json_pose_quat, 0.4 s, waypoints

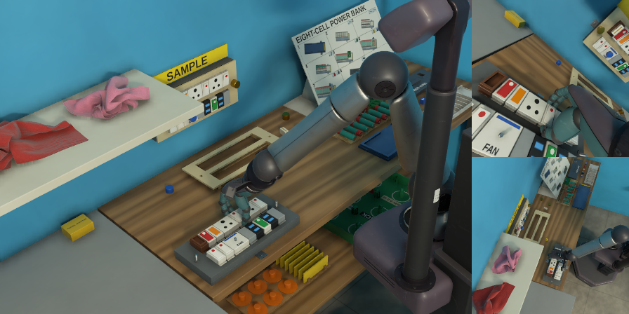R 375 356 45, -3 0 -100, 97 22 -3, 39, tips 14 20 124, 24 74 125, 6 75 124, -10 43 56, -22 41 51. Base. Camera -785 955 1148, 73 -38 -57, -50 -87 -5
{"arm": {"position": [0.375, 0.356, 0.045], "rotation": [0.011, -0.624, -0.782, 0.008], "gripper": 0.039, "thumb": [0.014, 0.020, 0.124], "index": [0.024, 0.074, 0.125], "middle": [0.006, 0.075, 0.124], "ring": [-0.010, 0.043, 0.056], "little": [-0.022, 0.041, 0.051]}, "base": [0.000, 0.000, 0.000]}

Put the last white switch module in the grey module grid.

{"arm": {"position": [0.373, 0.354, 0.030], "rotation": [0.010, -0.624, -0.782, 0.012], "gripper": 0.024, "thumb": [0.017, 0.047, 0.117], "index": [0.023, 0.062, 0.122], "middle": [0.006, 0.062, 0.121], "ring": [-0.010, 0.042, 0.056], "little": [-0.021, 0.041, 0.051]}}
